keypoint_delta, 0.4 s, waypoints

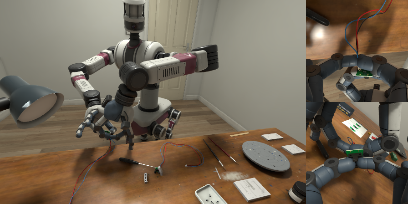R -150 317 401, 48 16 -86, -64 -61 -47, 1, tips 0 -12 129, 23 78 145, 0 7 130, -23 78 145. L -132 327 391, -35 93 -9, -89 -36 -28, 0, tips 0 8 129, 23 -78 145, 0 -4 131, -23 -78 145. Camera 403, 2 42 91, 100 -6 0

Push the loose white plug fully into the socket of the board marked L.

R500500500498497497503503501t500509495i500500500m500486491r500500500 L493495508510503487509502488t500482486i500500500m500527476r500500500
